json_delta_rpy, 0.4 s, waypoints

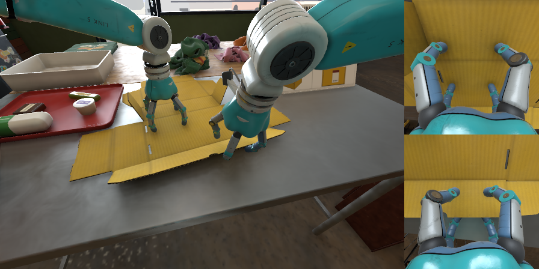R 413 -70 43, 25 9 -96, -39 -90 -19, 60, tips 0 -36 124, 36 0 123, 0 37 123, -37 0 123. L 548 110 14, 0 0 -100, 91 -41 0, 104, tips 0 58 123, 60 0 123, 0 -60 122, -60 0 123. Base. Head 0 42. Camera 158 0 292, 74 0 -67, 0 -100 0

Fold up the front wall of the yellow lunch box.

{"right": {"position": {"x": 47.1, "y": 17.8, "z": 34.4}, "rotation": {"roll": 0.1, "pitch": -0.1, "yaw": 0.0}, "thumb": {"thumb_x": 0.0, "thumb_y": -0.1, "thumb_z": 0.0}, "index": {"index_x": 0.2, "index_y": 0.0, "index_z": 0.0}, "middle": {"middle_x": 0.0, "middle_y": -0.6, "middle_z": 0.0}, "ring": {"ring_x": 1.1, "ring_y": 0.0, "ring_z": 0.4}}, "left": {"position": {"x": -1.2, "y": 0.6, "z": -7.9}, "rotation": {"roll": 0.2, "pitch": 0.6, "yaw": -0.2}, "grip": 0.85, "thumb": {"thumb_x": 0.0, "thumb_y": 3.0, "thumb_z": 0.0}, "index": {"index_x": -0.4, "index_y": 0.0, "index_z": 0.3}, "middle": {"middle_x": 0.0, "middle_y": -0.3, "middle_z": 0.9}, "ring": {"ring_x": 1.0, "ring_y": 0.0, "ring_z": 1.0}}, "base": {"forward": 0.2, "left": 0.0, "turn_left": 0.0}}
